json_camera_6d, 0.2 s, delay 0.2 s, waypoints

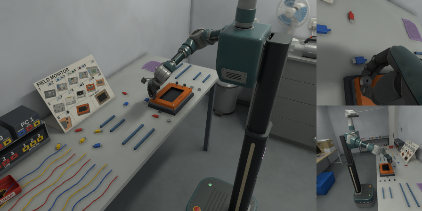R -32 -55 1572, 1 83 56, -41 -51 76, 13, tips 14 33 124, 24 60 125, 6 63 125, -10 42 56, -22 42 51. Base. Camera 1715, -2 -82 -57
{"arm": {"position": [-0.032, -0.055, 1.572], "rotation": [-0.913, 0.235, -0.333, -0.408, -0.508, 0.758], "gripper": 0.013, "thumb": [0.014, 0.033, 0.124], "index": [0.024, 0.060, 0.125], "middle": [0.006, 0.063, 0.125], "ring": [-0.010, 0.042, 0.056], "little": [-0.022, 0.042, 0.051]}, "base": [0.000, 0.000, 0.000]}

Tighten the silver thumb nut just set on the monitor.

{"arm": {"position": [-0.033, -0.055, 1.573], "rotation": [-0.884, -0.256, 0.391, 0.467, -0.506, 0.726], "gripper": 0.000, "thumb": [0.015, 0.041, 0.121], "index": [0.024, 0.056, 0.124], "middle": [0.006, 0.058, 0.123], "ring": [-0.010, 0.042, 0.056], "little": [-0.021, 0.040, 0.053]}, "base": [0.000, 0.000, 0.000]}
